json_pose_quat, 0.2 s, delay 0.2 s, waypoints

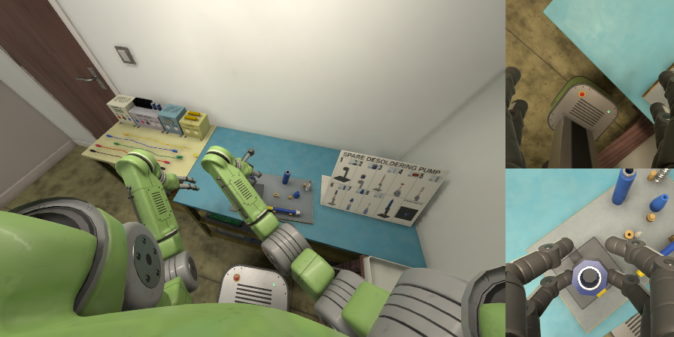R 507 76 198, 44 -36 -82, -62 -79 1, 29, tips 18 -23 147, 18 23 147, -18 23 147, -18 -24 147. L 370 361 186, 18 -2 -98, 60 -79 13, 126, tips 18 74 147, 18 -74 147, -18 -74 147, -18 74 147. Base. Camera 104 13 809, 57 9 -82, 15 -99 0
{"right": {"position": [0.507, 0.076, 0.198], "rotation": [0.103, 0.903, -0.309, 0.279], "gripper": 0.029, "thumb": [0.018, -0.023, 0.147], "index": [0.018, 0.023, 0.147], "middle": [-0.018, 0.023, 0.147], "ring": [-0.018, -0.024, 0.147]}, "left": {"position": [0.370, 0.361, 0.186], "rotation": [0.040, 0.943, 0.320, 0.081], "gripper": 0.126, "thumb": [0.018, 0.074, 0.147], "index": [0.018, -0.074, 0.147], "middle": [-0.018, -0.074, 0.147], "ring": [-0.018, 0.074, 0.147]}, "base": [0.000, 0.000, 0.000]}

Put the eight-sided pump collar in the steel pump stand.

{"right": {"position": [0.508, 0.076, 0.185], "rotation": [0.101, 0.903, -0.310, 0.279], "index": [0.018, 0.022, 0.147], "middle": [-0.018, 0.012, 0.143], "ring": [-0.018, -0.011, 0.144]}, "left": {"position": [0.370, 0.361, 0.187], "rotation": [0.040, 0.943, 0.320, 0.082]}}
